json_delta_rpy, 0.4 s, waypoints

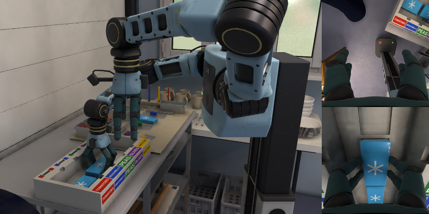R 490 -113 41, 0 -1 -100, -94 34 0, 52, tips 19 -34 131, 19 34 131, -19 34 131, -19 -34 131. L 347 222 338, 0 0 -100, 0 -100 0, 112, tips 19 66 131, 19 -66 131, -19 -66 131, -19 66 131. Base. Camera 279 931 619, -2 -95 -32, -100 1 1

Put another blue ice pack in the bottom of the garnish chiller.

{"right": {"position": {"x": -0.4, "y": -0.9, "z": -9.7}, "grip": 0.34, "thumb": {"thumb_x": 0.0, "thumb_y": 11.1, "thumb_z": -1.3}, "index": {"index_x": 0.0, "index_y": -20.0, "index_z": -4.0}, "middle": {"middle_x": 0.0, "middle_y": -20.0, "middle_z": -4.0}, "ring": {"ring_x": 0.0, "ring_y": 19.1, "ring_z": -4.0}}, "left": {"position": {"x": 0.0, "y": 0.2, "z": 0.0}}, "base": {"forward": -0.2, "left": 0.0, "turn_left": 0.0}}
